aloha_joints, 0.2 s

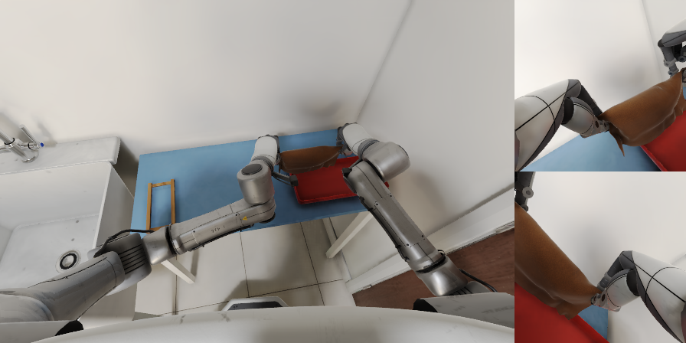R joints 4 29 -19 112 4 -49 20, 621 -304 144, 39 -7 -92, 90 23 37, 0, tips 16 36 136, 18 53 135, 7 48 68, -11 47 60. L joints 27 12 -64 95 -29 -61 84, 597 -93 143, 40 -27 -87, -90 4 -43, 0, tips 17 -39 136, 19 -55 135, 7 -49 67, -11 -47 60. Torso joints 828. Base. Head -3 56. Camera 126 -5 755, 56 -3 -83, -5 -100 0
[0.470, 0.214, -1.114, 1.653, -0.499, -1.071, 1.474, 0.00, 0.017, -0.039, 0.136, 0.019, -0.055, 0.135, 0.007, -0.049, 0.067, -0.011, -0.047, 0.060, 0.064, 0.513, -0.335, 1.947, 0.061, -0.847, 0.343, 0.00, 0.016, 0.036, 0.136, 0.018, 0.053, 0.135, 0.007, 0.048, 0.068, -0.011, 0.047, 0.060, 0.828, 0.000, 0.000, 0.000, -0.055, 0.976]

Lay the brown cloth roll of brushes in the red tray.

[0.485, 0.113, -1.124, 1.469, -0.681, -0.935, 1.654, 0.00, 0.019, -0.059, 0.129, 0.021, -0.037, 0.129, 0.007, -0.048, 0.068, -0.011, -0.047, 0.060, 0.036, 0.552, -0.270, 1.877, 0.054, -0.703, 0.321, 0.00, 0.018, 0.057, 0.129, 0.021, 0.037, 0.128, 0.007, 0.048, 0.067, -0.011, 0.047, 0.060, 0.828, 0.000, 0.000, 0.000, -0.052, 0.975]
